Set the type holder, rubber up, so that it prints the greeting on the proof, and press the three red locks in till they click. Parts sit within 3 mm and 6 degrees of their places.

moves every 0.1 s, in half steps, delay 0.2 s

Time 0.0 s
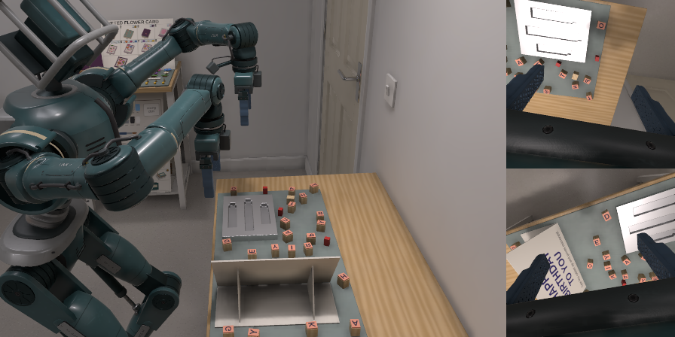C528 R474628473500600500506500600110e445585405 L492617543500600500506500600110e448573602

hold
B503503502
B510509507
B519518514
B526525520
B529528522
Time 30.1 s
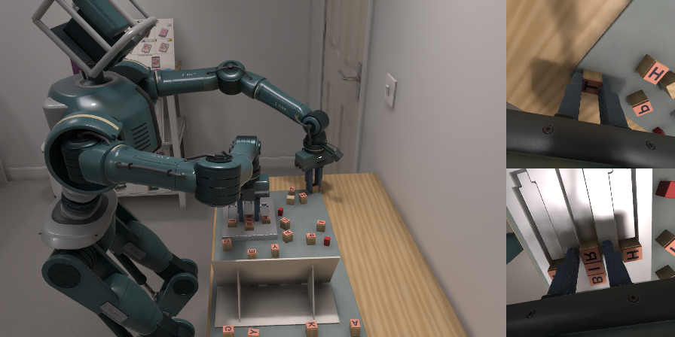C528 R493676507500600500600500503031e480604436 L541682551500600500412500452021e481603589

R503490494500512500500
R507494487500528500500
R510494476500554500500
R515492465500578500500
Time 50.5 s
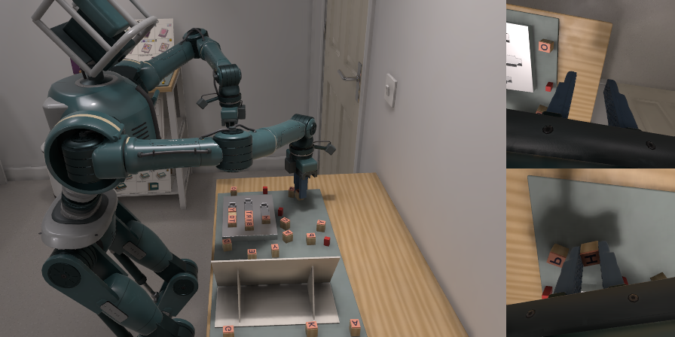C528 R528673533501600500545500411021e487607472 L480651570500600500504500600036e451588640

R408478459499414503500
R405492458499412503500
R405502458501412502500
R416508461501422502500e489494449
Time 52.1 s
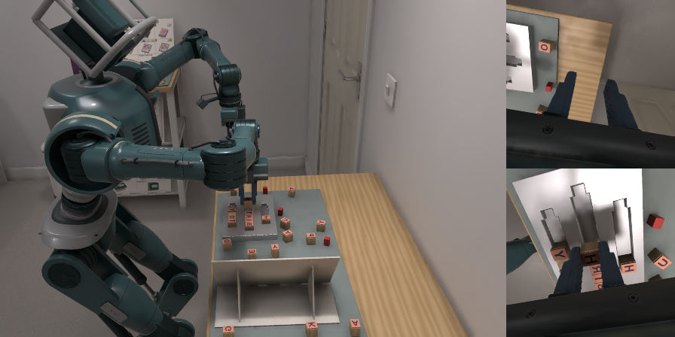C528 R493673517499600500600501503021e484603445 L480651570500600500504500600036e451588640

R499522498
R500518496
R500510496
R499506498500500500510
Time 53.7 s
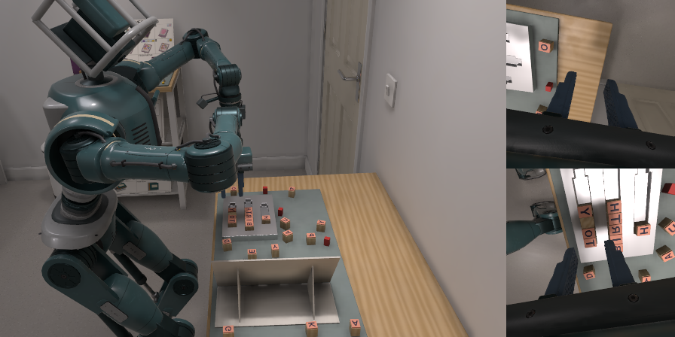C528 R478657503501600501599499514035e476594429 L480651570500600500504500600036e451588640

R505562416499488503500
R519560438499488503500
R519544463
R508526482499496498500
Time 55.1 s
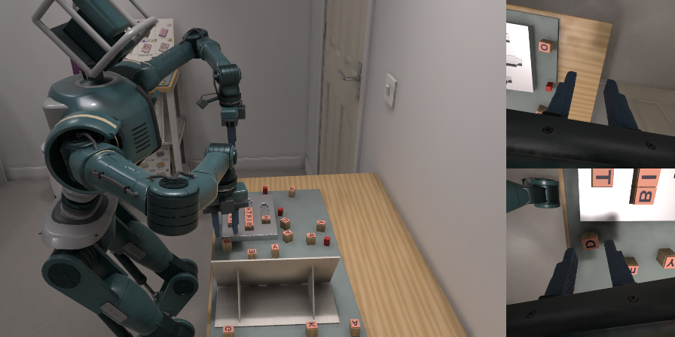C528 R479673483500600500597500525035e464604411 L480651570500600500504500600036e451588640

R501528502
R498518501500500500465
hold
R500502500
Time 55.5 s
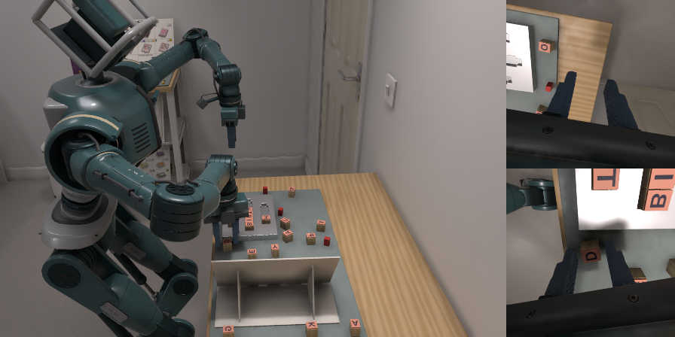C528 R479680483500600500597500524035e465607412 L480651570500600500504500600036e451588640

hold
R500498500
R500482500e499484498 Le500500500
R501466502
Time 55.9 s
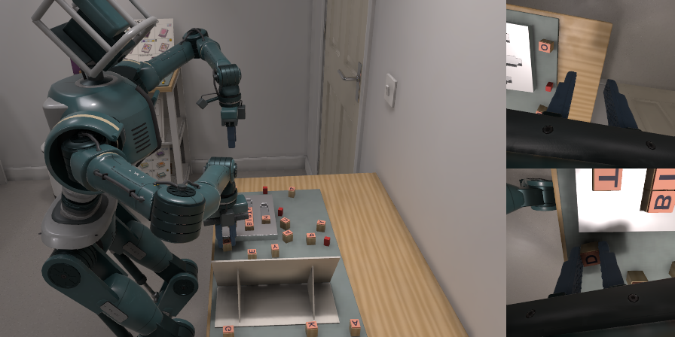C528 R479680483500600500597500524021e465607412 L480651570500600500504500600036e451588640

R505458513500502500500
R512458530500506500500
R523464560500510500500
R533472587500514500500
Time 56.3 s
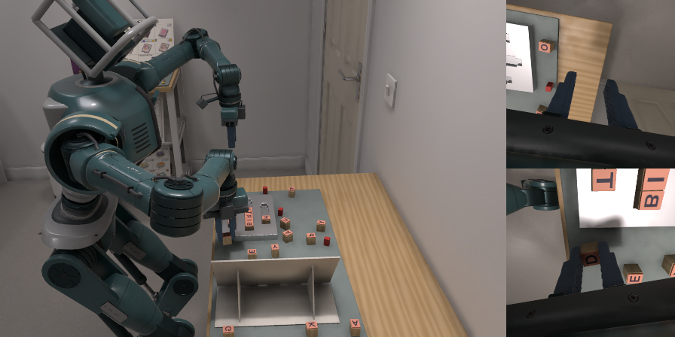C528 R479673486500600500597500523021e467603414 L480651570500600500504500600036e451588640

R540484608500516500500
R541496614500518500500e560494613
R538504605502516499500
R532508585502514499500
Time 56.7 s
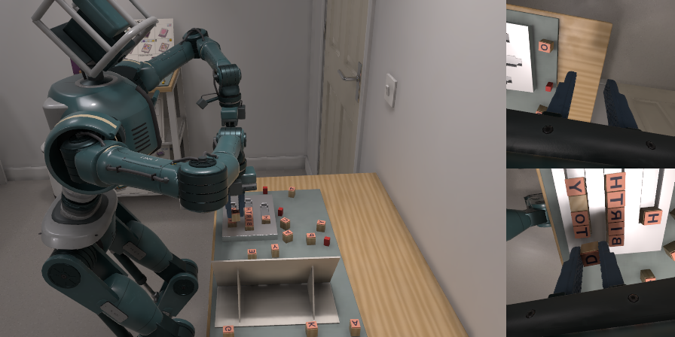C528 R487668505500600499599500512021e480601436 L480651570500600500504500600036e451588640

R520510555
R511506528502504499500
R504502512
hold
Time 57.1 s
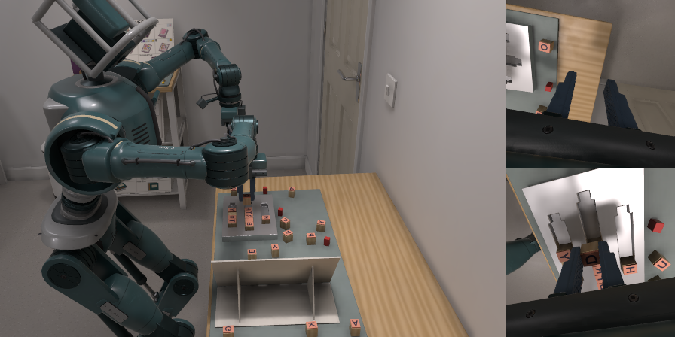C528 R492670521500600500600500504021e484602448 L480651571500600500504500600036e451588640

hold
hold
hold
R502514499
R502528499
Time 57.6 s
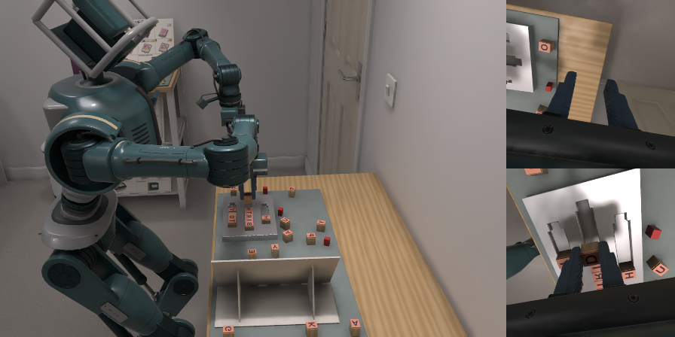C528 R493670522500600500600500503021e485603449 L480651570500600500504500600036e451588640

R500532500
R499528498
R499522498
R501518497
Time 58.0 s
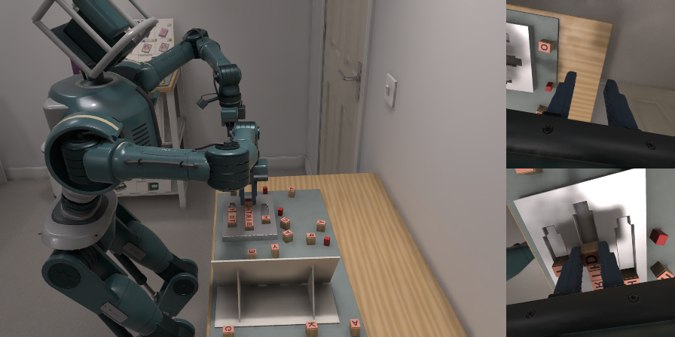C528 R493676522500600500600500503021e485606449 L480651570500600500504500600036e451588640

R500512496
R500506496500500500510
hold
hold
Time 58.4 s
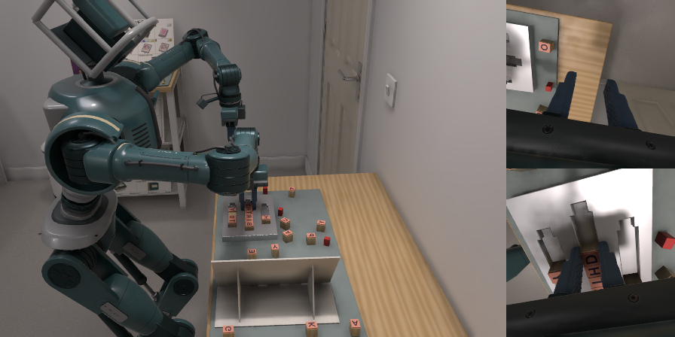C528 R493678521500600500600500503022e485607449 L480651570500600500504500600036e451588640

hold
R500496500
R500480500
R500466500
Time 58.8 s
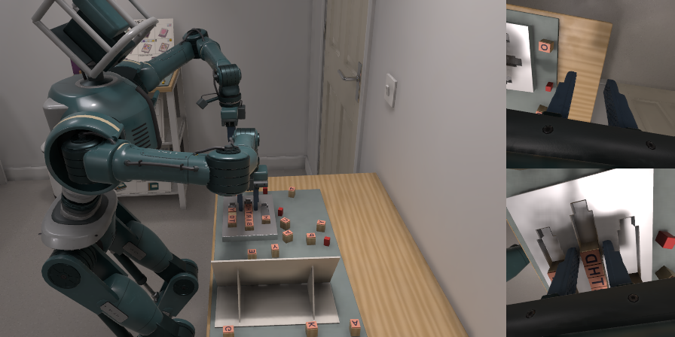C528 R493678521500600500600500503031e485607449 L480651570500600500504500600036e451588640

R500470500
R502478499500500500504
R506480490500504500500
R513476477500510500500
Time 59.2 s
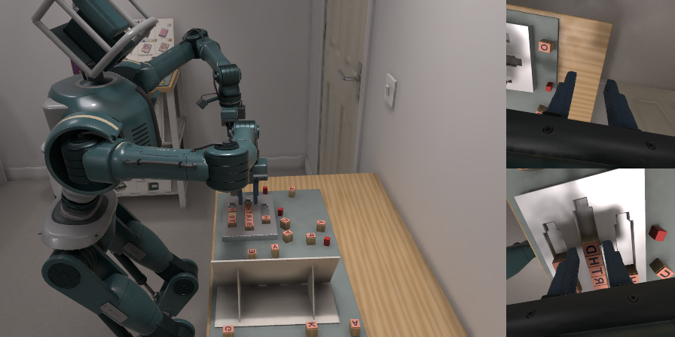C528 R493672521500600500600500503032e484604448 L480651570500600500504500600036e451588640

R523458454501520502500
R534438432501530502500
R541426419503534501500
R546418412503536501500e462462429
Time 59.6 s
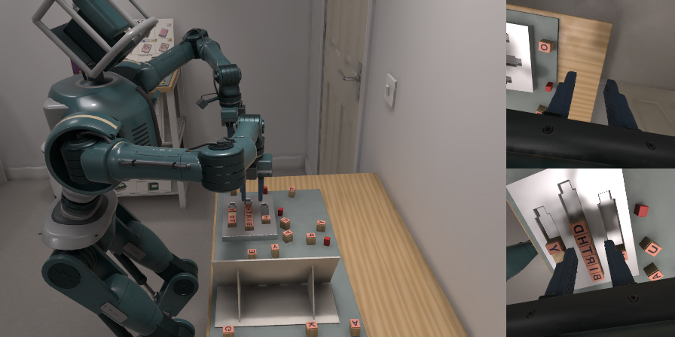C528 R498663512500600501599501489035e481600439 L480651570500600500504500600036e451588640

R547420409501538502500e460460438
R548424408503538501500
R551442400503538501500
R557458390500538500500
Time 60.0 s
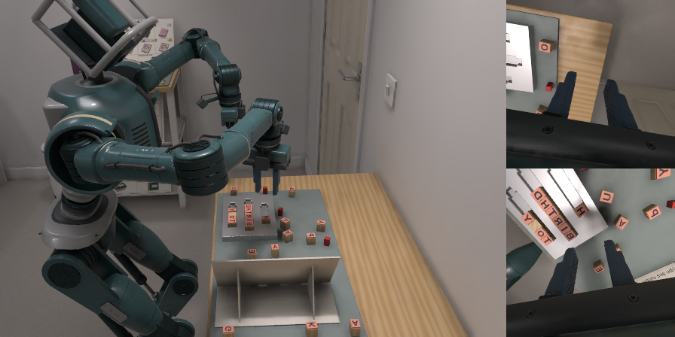C528 R508646492500600504592502461035e473592424 L480651570500600500504500600036e451588640

R558480387500538500500
R560494384502538499500
R559500385502538499500
R559502385502538499500
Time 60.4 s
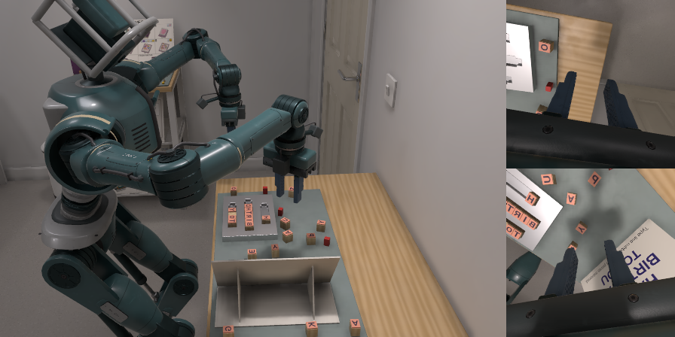C528 R521640467501600506577503436035e465593414 L480651570500600500504500600036e451588640

R559502382502538499500e489502488
R560502384502538499500e496498497
R560500384501538497500
R560506384501538497500
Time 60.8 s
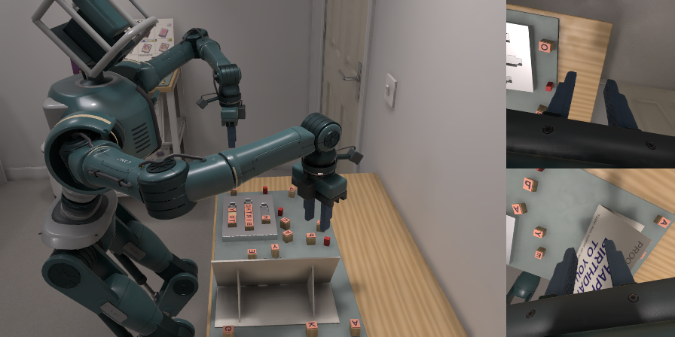C528 R534640442503600508555505417035e462594411 L480651570500600500504500600036e451588640

R558522392501538497500
R553542404501538497500
R534580436500536496500
R516612471498536496500
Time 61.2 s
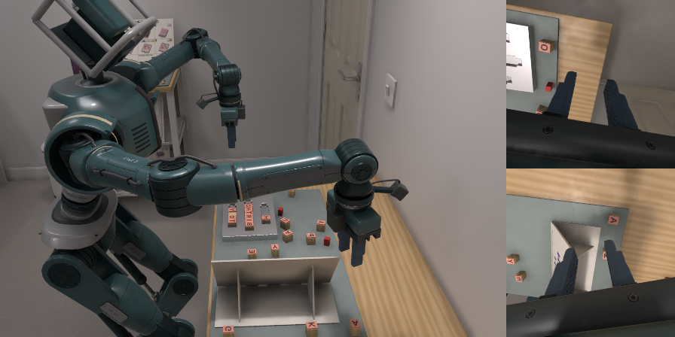C528 R546644418506599509529507404035e468597417 L480651570500600500504500600036e451588640

R509612491498532496500
R504596500501528497500
R501562502501518497500
R501532502499508498500
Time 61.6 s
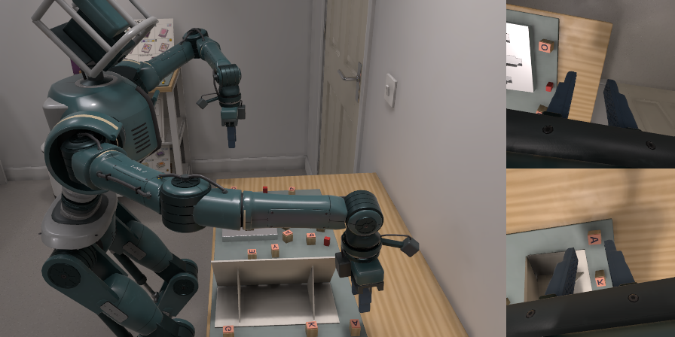C528 R548667414510599507504506400035e468607416 L480651570500600500504500600036e451588640

R501512502499504498500
hold
hold
R497512499
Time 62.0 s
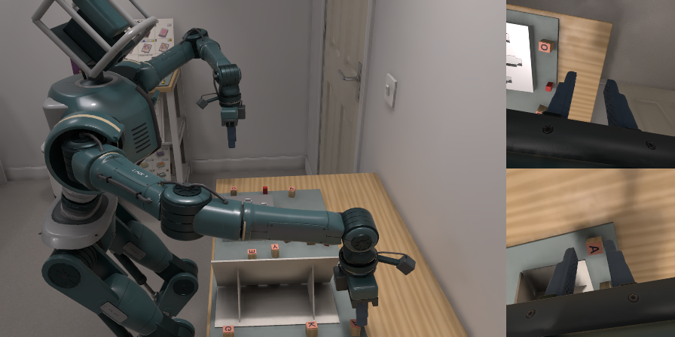C528 R548671414511599506500506400035e468609416 L480651570500600500504500600036e451588640

R495526496
R495534496501502502500
R499530498
R500526500500500500500
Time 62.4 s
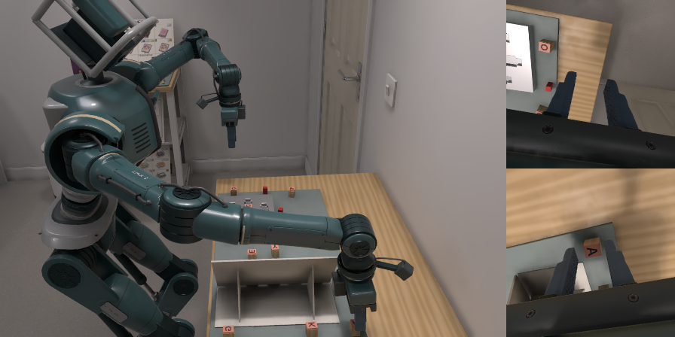C528 R548676413511599506499506400035e468611416 L480651570500600500504500600036e451588640

R500516500499500498465
R500508500
hold
hold
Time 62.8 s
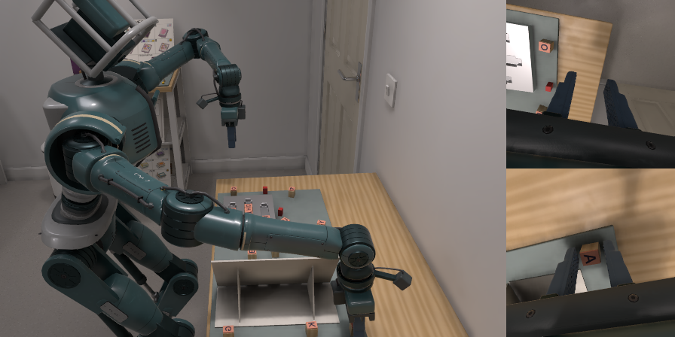C528 R548680413511599506499506400023e468612416 L480651570500600500504500600036e451588640

R500496500500498500500 L499502498500500500495
R500468500500494500500 L500506491
R500432500500488500500 L500514479
R501394502500478500500 L502530461
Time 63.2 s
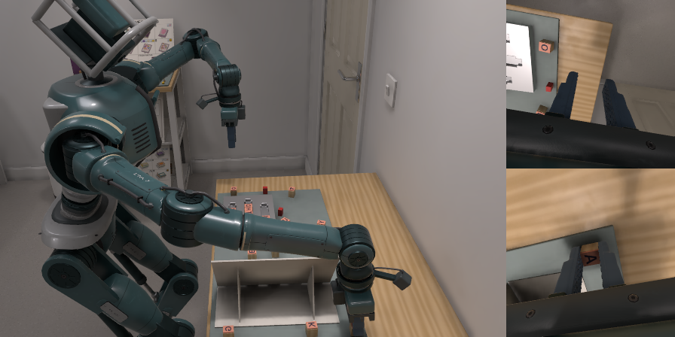C528 R548679413511599506500506400021e468612416 L480651570500600500504500600031e451588640

R499370503498470501500 L502544444
R492366515498464501500 L505556436
R484380538498460501500e493444499 L505564436e556518439
R470422571498458501500e482460487 L502560444
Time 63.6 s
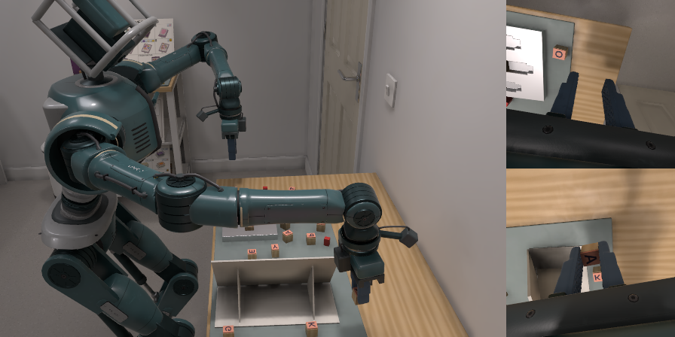C528 R547654414510599507519505402021e467603415 L480659560500600500504500600031e459589633

R457464602500458500500e475478479 L501550454
R450490618500458500500e478496480 L500534470
R447498621500458500500e490498490 L501518486
R448502623501458502500 L500508496
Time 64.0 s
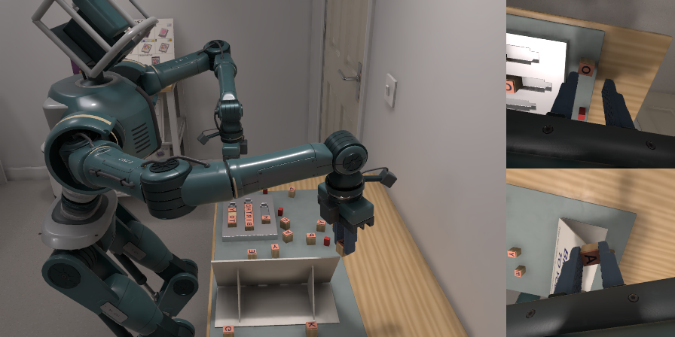C528 R540640431508599509549504413021e463595412 L480671549500600500504500600031e469594621

R447502626501458502500 L499502498
R448504623500458500500
R447506621502458499500
R449518620502458499500
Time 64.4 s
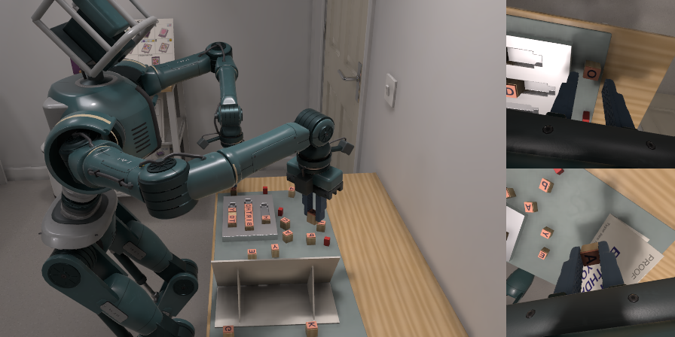C528 R527640461505599510577502436021e464594412 L480672548500600500504500600031e471595619

R451534617500458500500e533504537
R455554606500458500500e534512538
R455572599502458499500e536522542
R458580595502458499500e535528545
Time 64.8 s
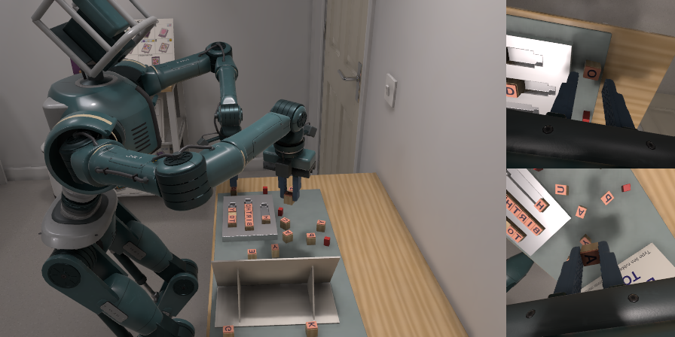C528 R516647486502599510593501463021e470595420 L480672548500600500504500600031e471595619

R461580589502460499500
R466570580501464497500
R471556565501470497500
R481538542502480499500
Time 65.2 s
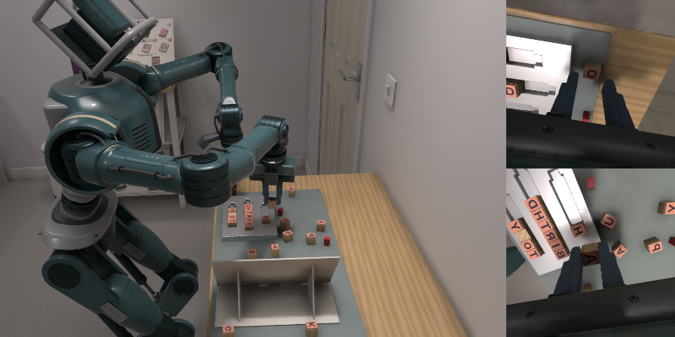C528 R507664505500599511600500493021e478602431 L481672548500600500504500600031e471595619

R489522522500490500500
R496508509500496500500
hold
hold
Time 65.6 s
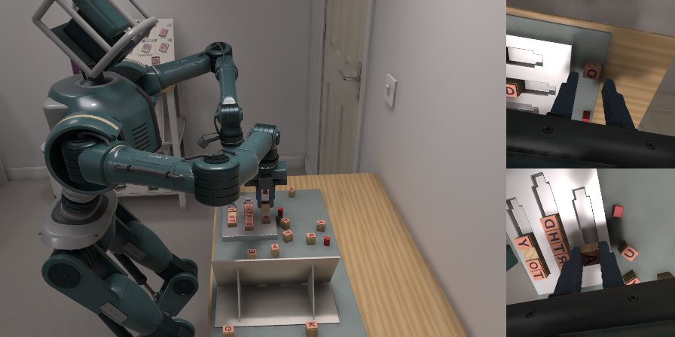C528 R504669512500599511600500503021e480605436 L480672548500600500504500600031e471595619

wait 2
R502514499 L500508500500502500500
R501526497 L501514502
R499532498 L501522502
R499528498 L500526500500502500500
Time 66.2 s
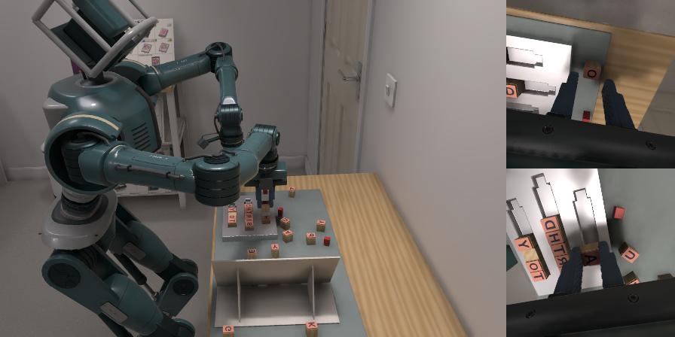C528 R504671511499599511600500503021e480606436 L480674548500600500505500600031e471596619

R499522498 L500526500
R499516498 L500524500
R500510496 L500518500
R500506496500500500510 L500512500500500500469
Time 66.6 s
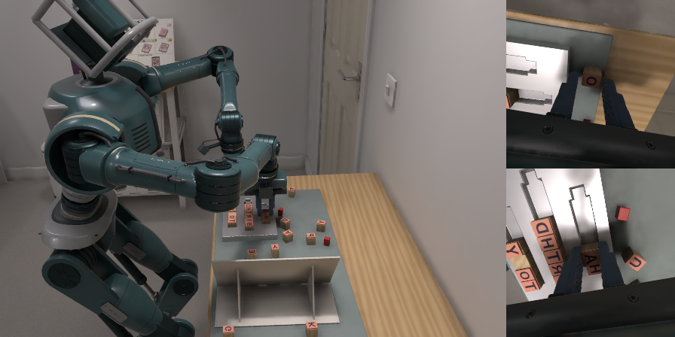C528 R504677511500599511600500503021e480609436 L481679548500600500506500600031e472599618

hold
hold
L500500500
R500496500500502500500 L500496500500498500500
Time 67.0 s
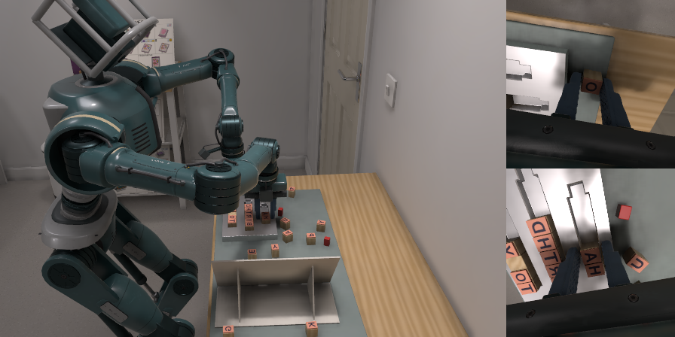C528 R504678510500599511600500503031e480609435 L481681548500600500506500600022e472600618

R501476497500512500500 L500482496500490500500
R501454493500526500500 L498464488500476500500
R502448483498552501500 L498454474500456500500
R499454473496574502504e491466482 L499454464500436500500e511470469
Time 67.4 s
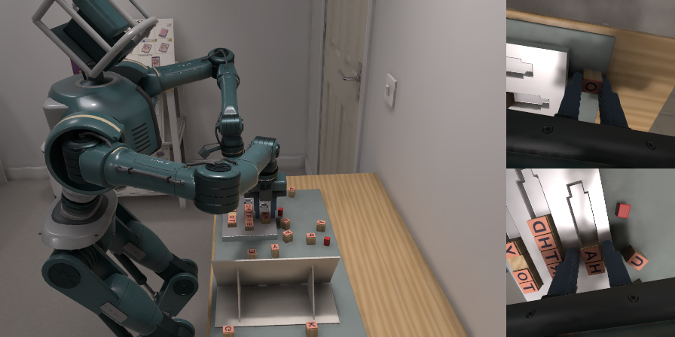C528 R504675510500599511600500497031e480607434 L481678547500600500500500600021e472598618

R498464462495588503500e487470475 L498468458500424500500
R498474458495594503500e485474476 L499480455500416500500
R498482454496598502500e482484471 L498490454498414501500
R499486451497600504500e481492469 L497496452498412501500
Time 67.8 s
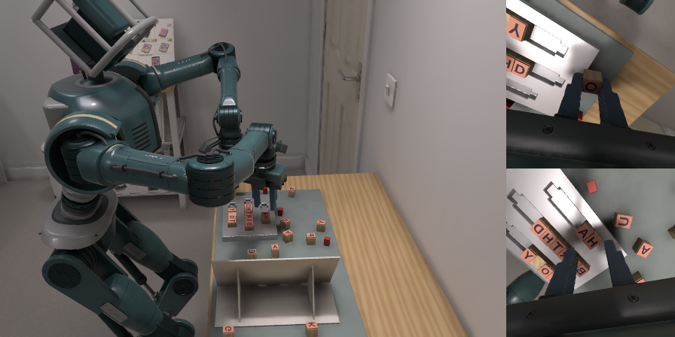C528 R504666505504600508587500450035e478602430 L480670541500600500459500591021e474594612

R505492450497600504500e483494473 L499500451499412498500
R512504455498600505500e487500480 L498506454499416498500
R525512466498600505500e495500496 L499506460498426501500
R535518477498600505500 L500506466498436501500
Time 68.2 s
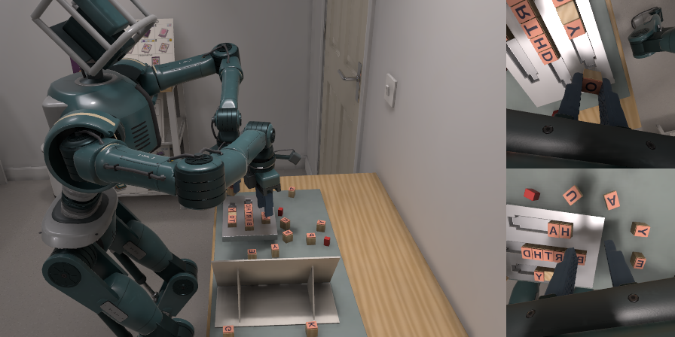C528 R505663493505600501520500402035e473599423 L480669529500600500408500539021e478593599

R542522489500600504500 L499504478499458498500
R542524498502598504500 L498500488499478498500
R535524502501584502500 L500502496500492500500
R529520503501570502500
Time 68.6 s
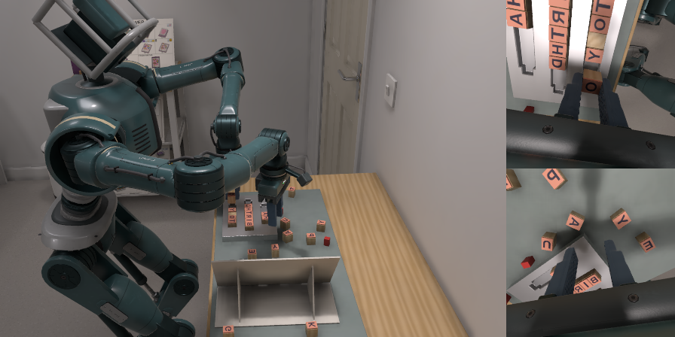C528 R512666489502600499454500411035e474600425 L480670523500600500400500502021e479594595

R517514502501548502500
R508508502500526500500
R504502503
hold
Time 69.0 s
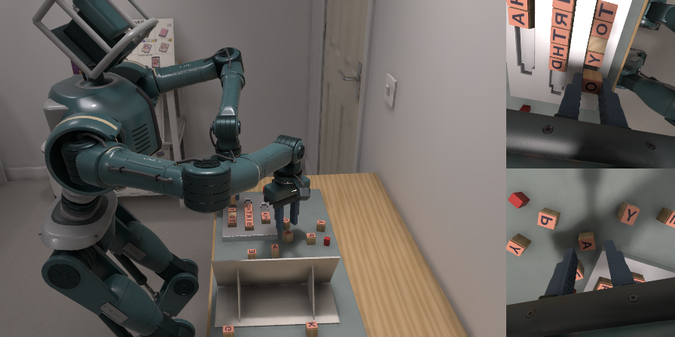C528 R518671489499600500415499448035e477603428 L480671522500600500400500498021e479594594

L500500500500498500500
hold
hold
R500508500502502499500 L501514502500502500500
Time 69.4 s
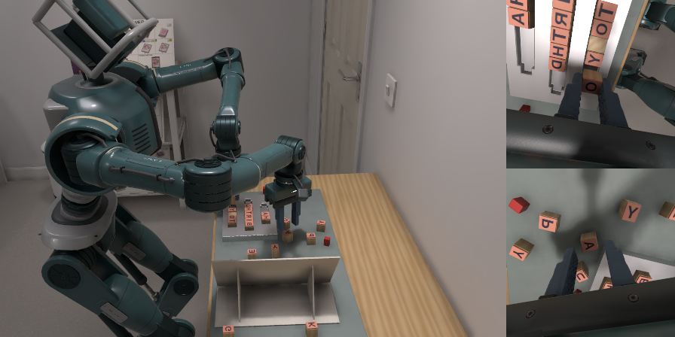C528 R518671489500600500414499450035e477603429 L480671522500600500400500497021e479594594

R501516502 L501528502
R501522502 L500532500
R501526502 L500528500
R501528502 L502524499
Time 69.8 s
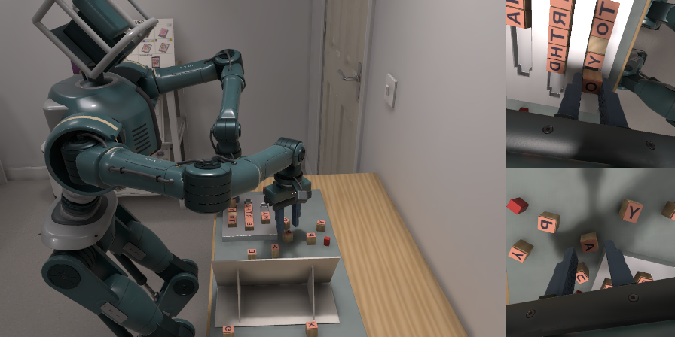C528 R518673489500600500413500450035e477605429 L480675522500600500400500498021e480597594

R500524500 L501516497
R500518500 L500510496
R500512500500500500465 L501506497500500500510
R500506500
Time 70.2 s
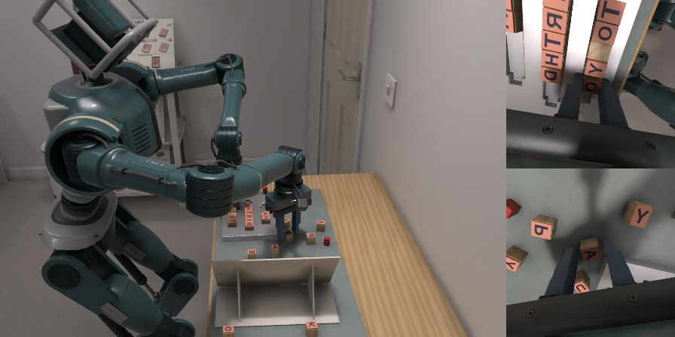C528 R518678490500600500413500450035e477607429 L480679522500600500400500498021e480599593

L500502500
hold
R501496502 L498496501500498500500
R499482507500488500500 L497472506500488500500
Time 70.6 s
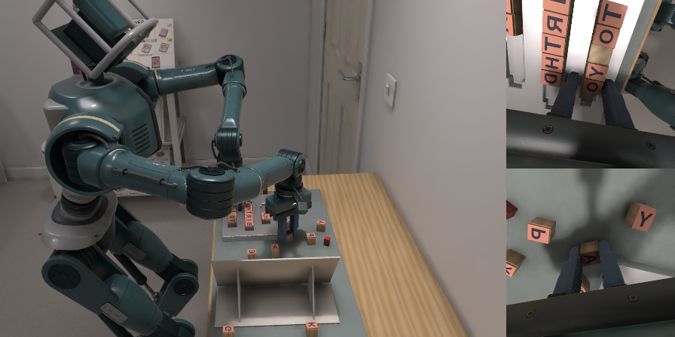C528 R519680489500600500413500450021e477608429 L480679522500600500400500498030e480599593

R498464517500474500500e506476511 L499444514500474500500e495484512
R497454533500450500500 L498428530500448500500e486450537
R496456548500426500500 L499426548498424501505e476434549
R491468555500412500500 L498428560500408500500e470444566
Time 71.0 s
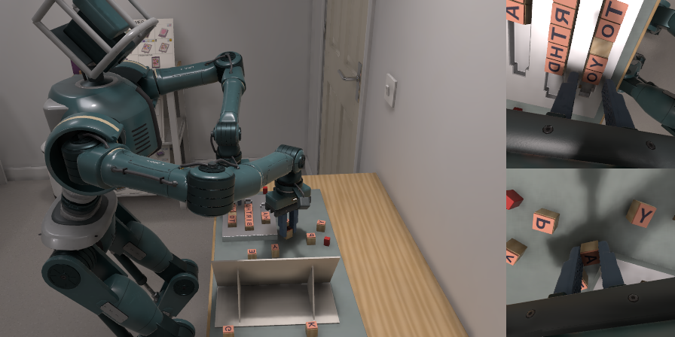C528 R518675492500600500421500438021e479604432 L480671524500600500401500483031e479593597

R484476559500404500500 L497432567500400500500e463456572
R479486559500402500500 L497438574500398500500e456460575
R475492559502400499500 L497438579500396500500e448460577
R468496555502402499500 L498446581501398502500e444466573
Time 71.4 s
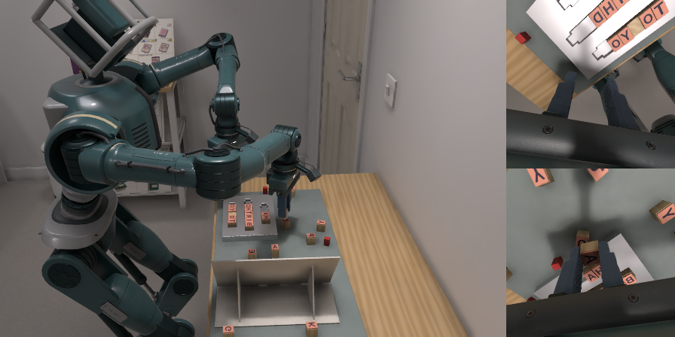C528 R516668504500600500478500402021e482602440 L479656538500600500437500423036e470582613

R462498552502400499500 L497452583499398503500e438474574
R459500547500400500500 L497460588500398500500
R455504542500402500500 L496468590500400500500
R450508538500400500500 L497478583501410502500
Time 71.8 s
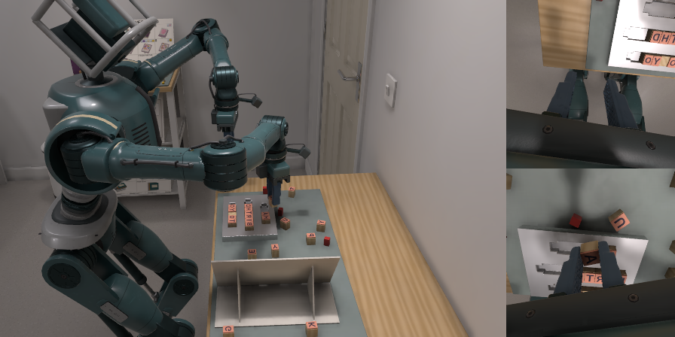C528 R508667516500600500551500414021e484602447 L478644556500600499509499400036e457576629

R450508534501404502500 L497490567501428502500
R452506525501414502500 L499500544501452502500
R458506520502428499500 L500506525503474501500
R474504511502454499500 L500504509502490499500
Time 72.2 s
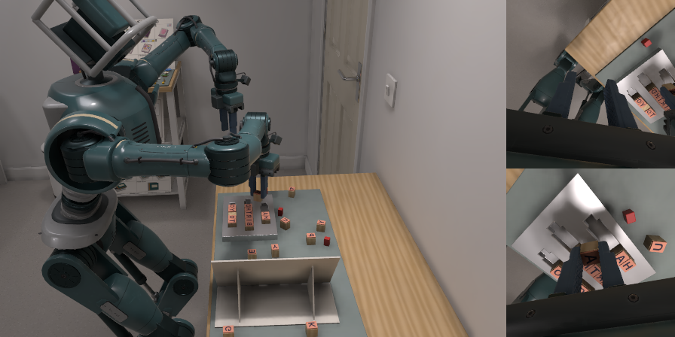C528 R497669524500600500596500472021e485604452 L478640572500600499566499425036e445578641

R487502505501476502500
R495500503499490503500
hold
hold
